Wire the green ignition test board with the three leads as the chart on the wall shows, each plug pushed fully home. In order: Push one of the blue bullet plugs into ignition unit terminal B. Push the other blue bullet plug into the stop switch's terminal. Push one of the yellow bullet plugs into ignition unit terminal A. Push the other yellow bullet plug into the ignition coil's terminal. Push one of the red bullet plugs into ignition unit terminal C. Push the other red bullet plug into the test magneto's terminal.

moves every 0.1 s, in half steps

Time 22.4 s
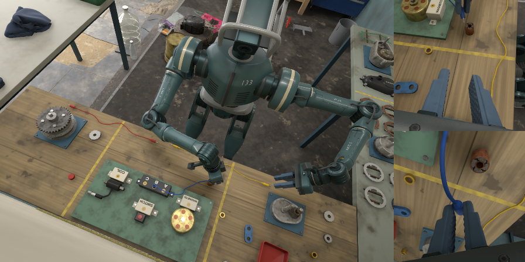C558 R546730328533593485484521596012e473701382 L600706321428569504529525592026e683660379

R426466473489482530500 L498496500522476512500
R416476471489482530500 L498496500522476512500
R412488468487482530500 L498496498522478512500
R405496465487484530500 L498498500521482510500
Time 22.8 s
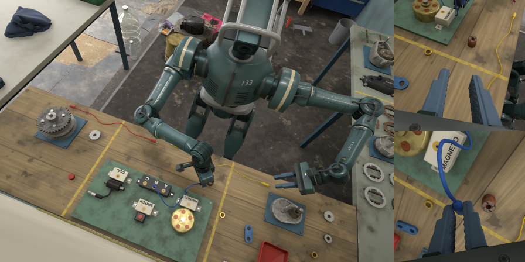C558 R526723321510597478463524590012e467691381 L599705320420561502508508599026e683657381

R403500464487484530500 L498498500515486509500
R401500462487482530500 L500498500509490506500
R399500462487482530500
R401498462487484530500e468486519 L500500500502498500500
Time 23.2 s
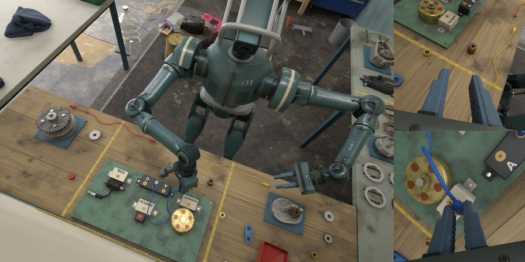C558 R504723313492595469447522582012e458686384 L599705320418557500500500600026e683656382

R401498464487484530500
R403498464487482530500
R403498463487482530500
R415506467487484528500
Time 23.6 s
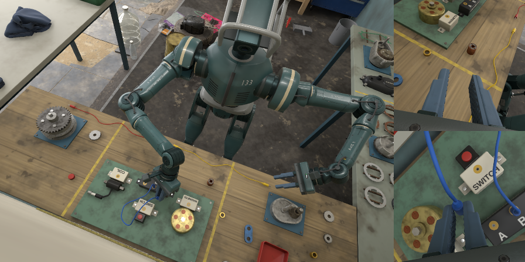C558 R485722306477588459433516573012e452683389 L599705320418557500499500600026e683655382

R430514473487484528500
R451530481487484528500
R472544487488486524500
R487550494490488521500
